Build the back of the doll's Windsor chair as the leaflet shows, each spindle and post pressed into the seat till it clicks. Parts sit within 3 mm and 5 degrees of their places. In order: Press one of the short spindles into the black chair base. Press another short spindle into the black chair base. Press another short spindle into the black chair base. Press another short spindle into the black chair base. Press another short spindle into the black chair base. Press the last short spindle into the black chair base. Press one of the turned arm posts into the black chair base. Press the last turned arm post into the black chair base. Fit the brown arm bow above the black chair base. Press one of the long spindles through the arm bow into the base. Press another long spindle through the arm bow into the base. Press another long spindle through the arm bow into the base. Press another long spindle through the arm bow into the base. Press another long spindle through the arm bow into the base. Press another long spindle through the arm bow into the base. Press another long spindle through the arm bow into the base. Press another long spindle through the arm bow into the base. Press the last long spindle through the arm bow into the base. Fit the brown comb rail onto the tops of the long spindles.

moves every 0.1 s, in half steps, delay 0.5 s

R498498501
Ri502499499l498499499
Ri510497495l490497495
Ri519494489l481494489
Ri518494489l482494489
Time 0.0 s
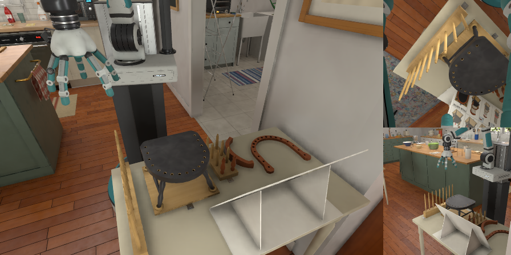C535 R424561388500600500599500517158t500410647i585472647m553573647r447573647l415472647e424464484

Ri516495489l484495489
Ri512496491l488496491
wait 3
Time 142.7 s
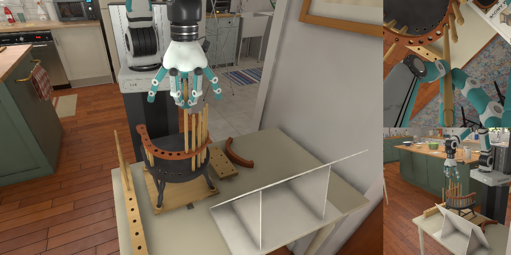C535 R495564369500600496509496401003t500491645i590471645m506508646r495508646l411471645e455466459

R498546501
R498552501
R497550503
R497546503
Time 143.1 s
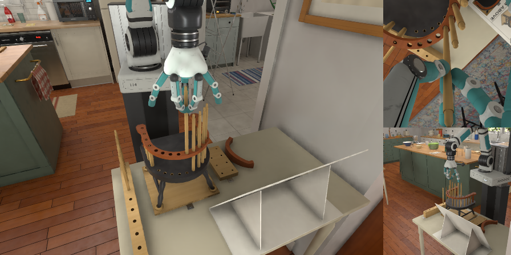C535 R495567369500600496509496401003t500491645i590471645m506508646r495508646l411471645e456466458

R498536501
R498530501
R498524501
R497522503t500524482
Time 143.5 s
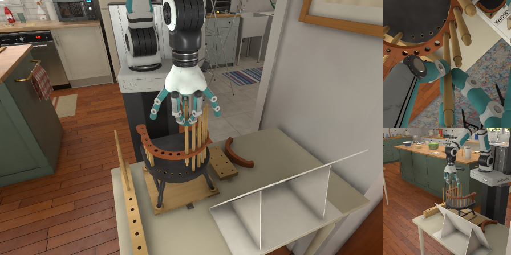C535 R495580369500600496509496401003t500491645i590471645m506508646r495508646l411471645e458468453

R498516501
R498514501
R497516503
hold
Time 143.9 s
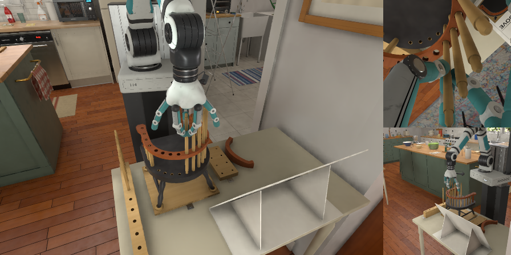C535 R495586369500600496509496401003t500491645i590471645m506508646r495508646l411471645e459469450

R499502502t500525480m486480482r515479481
R499490502
R499490502
hold
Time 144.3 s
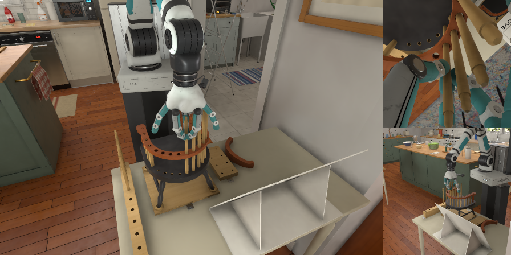C535 R495589369500600495509495401003t500491645i590471645m506508646r494507646l411471645e460469448

hold
R498494501t500514491m492489492r508489492
R498496501t500499500m500499500r500499500
Rm500501500r500501500
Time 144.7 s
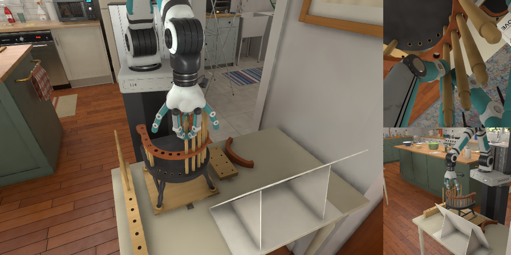C535 R495588369500600496509496401003t500491645i590471645m506508646r494508646l411471645e459469449

hold
Rt500500499m500500499r500500499
Rm501500499r500500499
Rt500496499i502500499m503504499r497504499l498499499
Rt500494500i511496494m503504500r496505499l488496493
Ri516495491r497505500l487496492
R498496501t500498501m501502501r499503501l487496492
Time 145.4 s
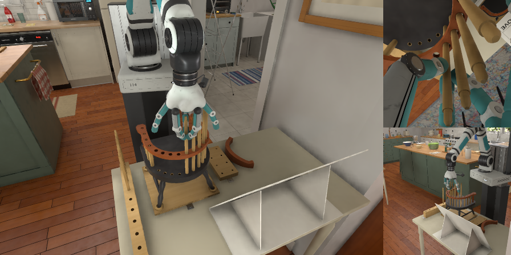C535 R495588369500600496509496401008t500488646i590471645m507509646r493510647l411471645e459469449

R498480501504500499500i512496491r500501501l488496491
R498458501509500498500i508497493l490497492
R498430501i507498494l493498494
R498410501502502501500
R495400505500514500500l498499498
